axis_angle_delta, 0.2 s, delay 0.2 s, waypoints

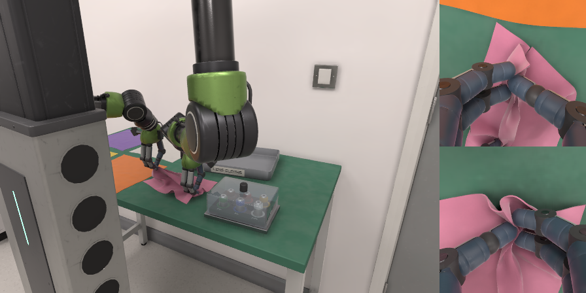R 294 -11 15, 0 0 -100, -100 -9 0, 0, tips 0 -5 141, 12 8 143, -12 8 144. L 284 157 65, 0 0 -100, 100 9 0, 0, tips 0 5 142, 12 -6 144, -12 -8 144. Base. Camera -339 -539 469, 78 53 -35, 56 -83 0

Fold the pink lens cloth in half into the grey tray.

right position: 0.0 0.0 0.6; rotation: 0.26 -0.58 0.77 0.4; thumb: 0.0 1.4 -0.8; index: 0.0 -1.2 -0.5; middle: 0.0 -1.5 -0.7
left position: 0.0 0.0 0.4; thumb: 0.0 -1.2 -0.7; index: 0.0 1.1 -0.5; middle: 0.0 1.0 -0.5
base: 0.0 0.0 0.0
